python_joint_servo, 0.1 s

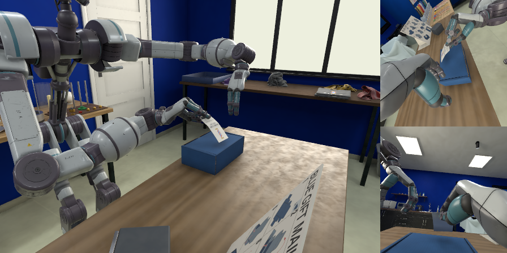R joints 67 12 -83 114 123 71 -77, 601 273 178, 77 52 -36, 50 -15 85, 0, tips 21 48 153, 25 64 155, 9 55 81. L joints 93 81 -67 102 110 -68 -50, 620 466 182, -3 9 -100, -41 91 9, 62, tips 21 -17 153, 30 -99 155, 6 -99 154. Torso joints 440. Base. Camera 1141 -483 461, -60 73 -33, 77 64 1
right.servo_j([1.169, 0.218, -1.457, 1.993, 2.147, 1.247, -1.338])
right.gripper.move(0.000)
right.move_thumb(0.021, 0.048, 0.153)
right.move_index(0.025, 0.064, 0.155)
right.move_middle(0.009, 0.055, 0.081)
left.servo_j([1.628, 1.422, -1.165, 1.786, 1.923, -1.195, -0.877])
left.gripper.move(0.062)
left.move_thumb(0.021, -0.017, 0.153)
left.move_index(0.030, -0.099, 0.155)
left.move_middle(0.006, -0.099, 0.154)
torso.move(0.440)
base.move(0.000, 0.000, 0.000)

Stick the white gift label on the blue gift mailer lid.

right.servo_j([1.169, 0.218, -1.456, 1.993, 2.148, 1.247, -1.338])
right.move_thumb(0.024, 0.053, 0.152)
right.move_index(0.025, 0.061, 0.154)
left.move_middle(0.006, -0.100, 0.154)
